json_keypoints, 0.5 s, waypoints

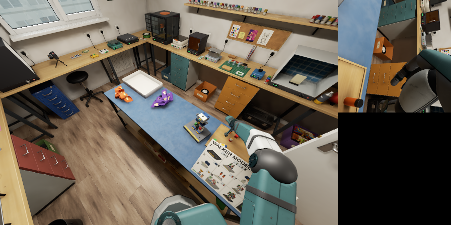R 526 593 944, 52 -2 -85, 4 100 0, 20, tips 15 22 124, 15 71 126, 6 43 74. Base. Head 77 52. Camera -43 246 1688, 14 60 -79, 98 -22 0
{"arm": {"points": [463.1, 595.5, 1045.7, 525.2, 573.1, 943.5, 526.8, 613.0, 943.6], "thumb": [14.9, 22.4, 124.3], "index": [15.2, 71.2, 125.8], "middle": [6.3, 43.4, 74.1]}, "base": [0.0, 0.0, 0.000], "head": [1.349, 0.905]}

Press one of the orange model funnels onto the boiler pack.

{"arm": {"points": [477.8, 585.9, 1000.1, 542.9, 563.5, 899.9, 544.3, 602.7, 899.8], "thumb": [14.8, 23.4, 124.3], "index": [15.6, 70.9, 126.0], "middle": [6.2, 43.7, 73.9]}, "base": [0.1, 0.0, 0.000], "head": [1.349, 0.906]}
